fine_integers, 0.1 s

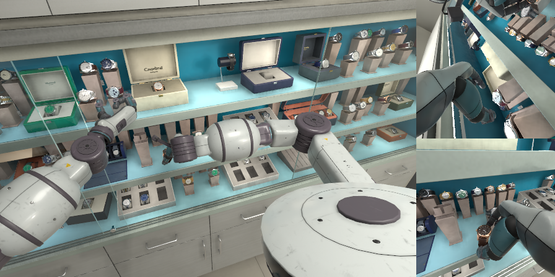R 788 172 1162, 39 41 -82, 80 -59 9, 37, tips 21 17 153, 22 95 155, 8 55 79. L 791 325 1450, 94 21 28, -20 98 -7, 46, tips 22 -13 153, 21 -103 155, 9 -54 93. Camera 13 215 1768, 79 -23 -57, -30 -95 -4
78809,17152,116185,-25023,-13157,-8388,3736,2133,1710,15343,2157,9469,15457,847,5505,7933,79146,32538,145041,-1895,12737,1319,4575,2152,-1257,15322,2115,-10311,15478,868,-5433,9260

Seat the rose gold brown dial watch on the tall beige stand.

81293,18901,112285,-24794,-13455,-8332,2236,2260,3517,15136,2376,7759,15168,848,5507,7923,79155,32540,145005,-1888,12732,1317,4588,2159,-1267,15324,2088,-10314,15477,869,-5480,9252
